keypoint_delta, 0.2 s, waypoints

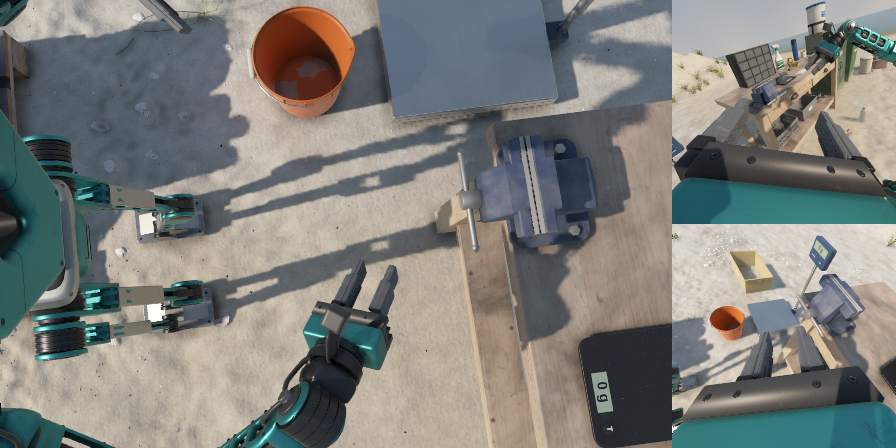R 53 786 23, 38 52 77, 90 -39 -19, 35. L -173 726 388, 74 7 -67, -63 41 -66, 94. Camera 1831, 0 99 12, 100 0 0

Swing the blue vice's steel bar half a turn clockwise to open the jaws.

R511513552521517481515505483 L500500500
